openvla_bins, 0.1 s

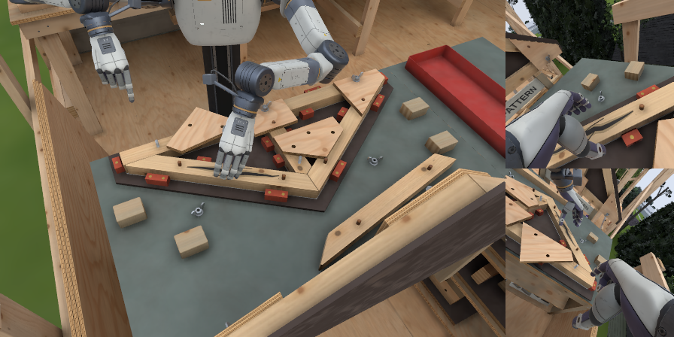R -339 -222 967, -1 60 80, 42 73 -54, 59, tips 15 -4 124, 15 97 126, 6 44 74, -10 41 66, -22 39 59. L -77 -24 929, -27 55 79, 15 -79 60, 76, tips 15 -2 125, 21 -92 125, 4 -92 125, -13 -93 122, -28 -94 107. Camera 817, 1 -60 -80

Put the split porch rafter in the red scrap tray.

128 128 128 128 128 128 158 128 128 128 128 128 128 128 128 128 128 128 128 128 128 128 128 130 130 128 128 128 202 128 128 128 128 128 128 128 128 128 128 128 128 128 128 128
